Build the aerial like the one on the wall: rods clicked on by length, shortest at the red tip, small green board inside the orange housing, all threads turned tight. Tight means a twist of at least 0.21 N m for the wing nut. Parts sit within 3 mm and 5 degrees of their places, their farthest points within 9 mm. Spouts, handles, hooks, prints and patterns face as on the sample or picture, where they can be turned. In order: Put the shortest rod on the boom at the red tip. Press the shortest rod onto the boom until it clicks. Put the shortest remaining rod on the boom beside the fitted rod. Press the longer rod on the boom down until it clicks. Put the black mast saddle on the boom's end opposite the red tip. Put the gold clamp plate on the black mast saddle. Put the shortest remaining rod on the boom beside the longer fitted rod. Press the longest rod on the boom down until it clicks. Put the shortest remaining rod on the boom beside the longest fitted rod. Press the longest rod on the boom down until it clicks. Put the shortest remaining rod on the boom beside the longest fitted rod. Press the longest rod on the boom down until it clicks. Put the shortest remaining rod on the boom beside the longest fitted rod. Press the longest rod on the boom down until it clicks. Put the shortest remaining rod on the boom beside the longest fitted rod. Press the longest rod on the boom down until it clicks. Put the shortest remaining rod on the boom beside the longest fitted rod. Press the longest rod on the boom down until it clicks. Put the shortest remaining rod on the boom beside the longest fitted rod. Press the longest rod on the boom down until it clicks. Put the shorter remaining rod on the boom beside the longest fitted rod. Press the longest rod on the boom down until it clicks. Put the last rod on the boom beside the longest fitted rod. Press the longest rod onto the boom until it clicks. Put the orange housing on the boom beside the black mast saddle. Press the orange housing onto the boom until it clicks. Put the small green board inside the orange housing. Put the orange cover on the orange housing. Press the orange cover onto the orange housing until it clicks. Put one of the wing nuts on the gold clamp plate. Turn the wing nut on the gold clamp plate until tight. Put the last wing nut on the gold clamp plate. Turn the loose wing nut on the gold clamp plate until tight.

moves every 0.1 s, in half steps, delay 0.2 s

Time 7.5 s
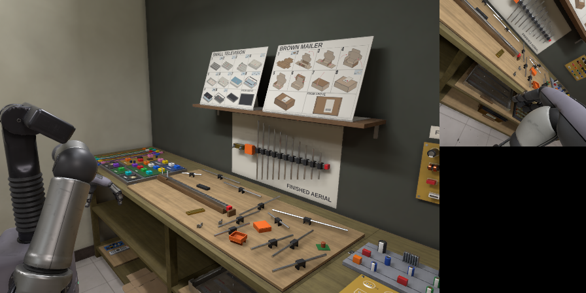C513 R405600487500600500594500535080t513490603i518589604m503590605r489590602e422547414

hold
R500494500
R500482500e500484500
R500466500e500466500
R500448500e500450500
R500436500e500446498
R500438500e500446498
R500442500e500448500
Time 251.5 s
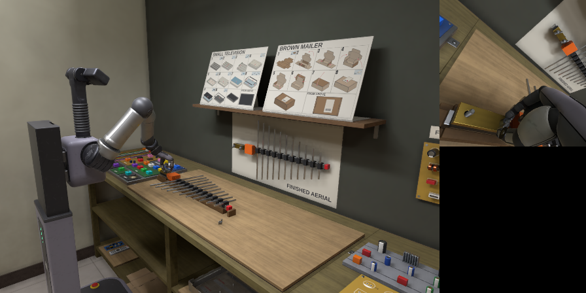C513 R431621643500600499599500516007t511526604i513553606m505537562r492534556e418530581

hold
hold
R498500502500456502500t515508498
R498498500500410502500i499498500e532512419
R496498498500376502500
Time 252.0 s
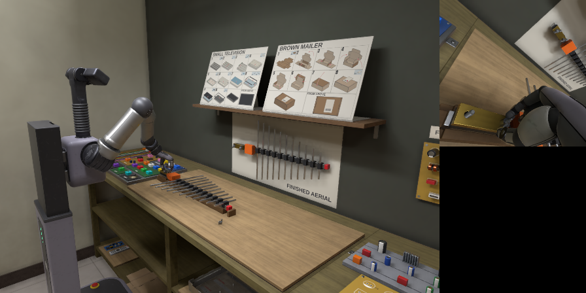C513 R431621643500600499599500516007t511526604i513554605m505537562r492534556e418530581

R496496500500374500500
R496490502502396500500i499498499
R493480505502424500500t504503499i499498499
R496470504502452500500t501502499i499497499
R498466502502472500500t499501499
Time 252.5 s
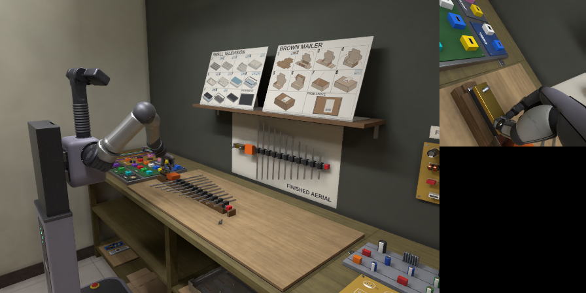C513 R431621642500600499557501582002t524530604i513553605m505537562r492534556e424534563

R498476502500486500500t497499500i499500500
R498488502500494500500t492496501i500501500
R498496502t490495501
Rt492496501i500501500
hold
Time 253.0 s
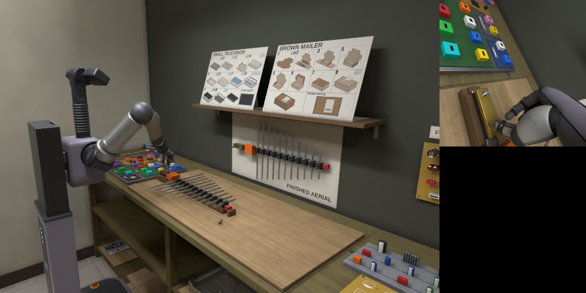C513 R430616643500600499541501591002t519529604i513552605m505537562r492534556e423533557

R500494496t498495500i499505500
R512474481500494500500t499496500
R524454458500486500500e505528418
R547454420500476500500i500501500e514568369
R564470387500470500500e517612341
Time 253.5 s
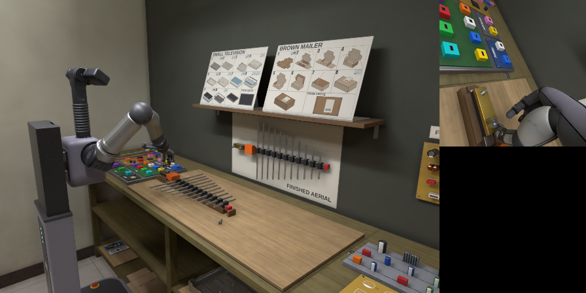C513 R431613641500600499540501592010t513523604i512556605m505537562r492534556e423533555

R574488370500466500500e511652338
R574498366500464500500e503690358
R574502366498462500500e494706391
R579502363498462500500
R581502357498464500500e472640451
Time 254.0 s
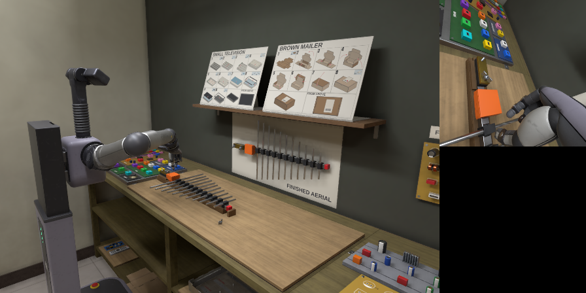C513 R446608617500600500518500598011t513522604i513556605m505537562r492534556e425558524

R581502357498464500500e473584469
R582502355496464498500
R584500355496464498500
R583498357498464498500
R583498359498464500500
